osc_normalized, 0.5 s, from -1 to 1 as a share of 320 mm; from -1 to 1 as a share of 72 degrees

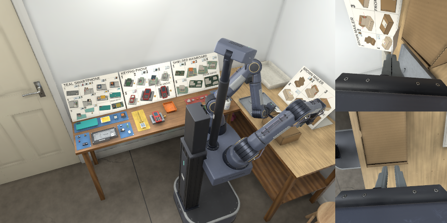R 562 -82 171, -1 20 -98, 100 0 -1, 16. L 506 114 165, 87 31 -38, -40 0 -92, 0. Base. Camera -626 -873 1423, 23 68 -70, 94 -33 -1

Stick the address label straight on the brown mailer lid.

[0.000, -0.003, 0.000, 0.000, 0.000, 0.000, 0.71, -0.010, -0.264, -0.003, 0.000, -0.006, 0.002, 1.00, 0.000, 0.000, 0.000]
